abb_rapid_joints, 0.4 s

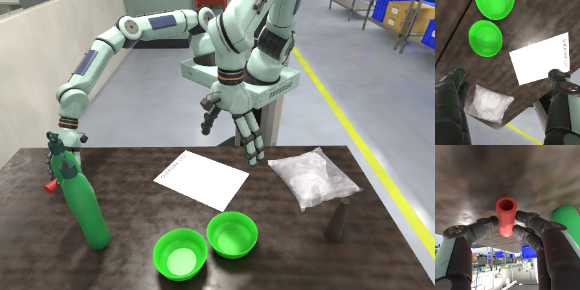R joints -1 81 14 44 -42 30 -92, 917 -27 59, 53 27 -80, -30 94 12, 27, tips 0 -28 176, 15 22 178, -15 21 178. L joints 11 25 -8 89 -37 71 60, 579 456 282, 0 0 -100, 0 -100 0, 152, tips 0 92 177, 15 -91 178, -15 -91 178. Torso joints 486. Camera 1014 851 715, -56 -57 -60, -71 71 -1
T_ROB_R: MoveAbsJ [-1.2,81.4,13.8,44.3,-42.5,29.8,-91.7], vmax, fine, tool0;
T_ROB_R: g_MoveTo 27.0;
T_ROB_R: Set_thumb [0.0,-28.1,176.4];
T_ROB_R: Set_index [15.2,21.9,177.9];
T_ROB_R: Set_middle [-15.2,20.9,177.6];
T_ROB_L: MoveAbsJ [11.1,25.3,-8.3,89.5,-37.5,70.8,60.3], vmax, fine, tool0;
T_ROB_L: g_MoveTo 152.3;
T_ROB_L: Set_thumb [0.0,92.1,176.5];
T_ROB_L: Set_index [15.2,-90.7,178.0];
T_ROB_L: Set_middle [-15.2,-90.7,178.0];
Set_torso [486.4];

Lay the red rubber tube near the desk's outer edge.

T_ROB_R: MoveAbsJ [-1.6,79.5,13.8,45.5,-42.4,30.8,-91.6], vmax, fine, tool0;
T_ROB_R: g_MoveTo 11.6;
T_ROB_R: Set_thumb [0.0,-18.5,173.8];
T_ROB_R: Set_index [15.2,13.9,175.6];
T_ROB_R: Set_middle [-15.2,13.0,175.0];
T_ROB_L: MoveAbsJ [11.1,25.2,-8.3,89.5,-37.5,70.8,60.3], vmax, fine, tool0;
